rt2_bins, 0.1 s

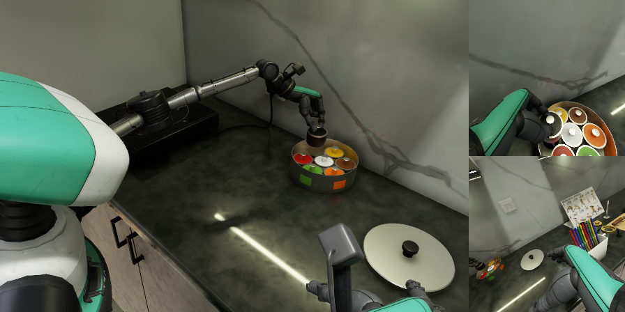R 454 -220 1170, 22 77 -59, 95 -31 -5, 96, tips 15 -12 123, 21 106 124, 4 106 125, -13 107 122, -28 104 102. L 736 382 1007, 18 -50 -85, -94 -34 0, 3, tips 15 -33 125, 16 -58 126, 7 -45 65, -10 -42 58, -22 -41 53. Base. Camera 223 -429 1552, 25 78 -58, 95 -30 1

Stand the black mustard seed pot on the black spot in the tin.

0 128 128 128 128 128 128 0 128 128 128 128 128 128 128 128 128 128 128 128 128 128 128 128 129 126 128 128 117 255 128 128 128 128 128 128 128 128 128 128 128 128 128 128 128 128 128 128
